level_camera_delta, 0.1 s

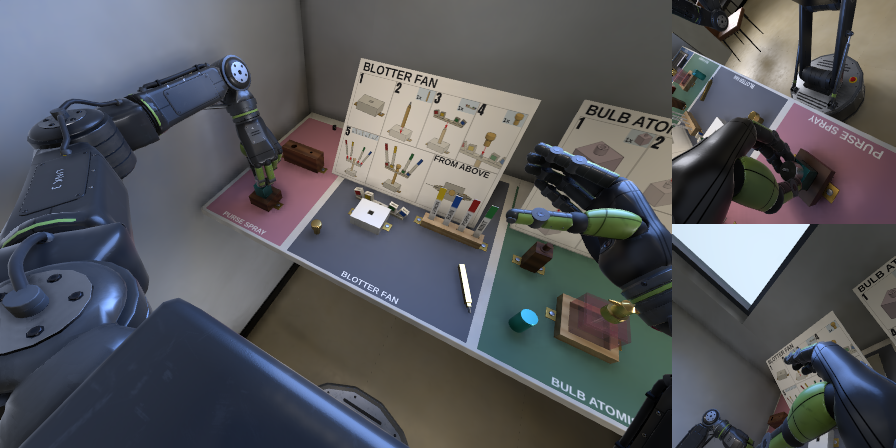R 231 229 240, -82 4 56, 56 -7 82, 96, tips 15 -12 123, 21 106 124, 4 106 125, -13 107 122, -28 104 102. L -186 470 513, -10 99 12, -58 -16 80, 16, tips 18 -31 124, 24 -64 125, 5 -60 124, -10 -42 56, -22 -42 51. Base. Camera 557, 0 79 61, 100 0 0

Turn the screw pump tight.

R500500500500500500500 L498500500499555501484t497475490i498516495m501510496r500500499l500500500 B500500500
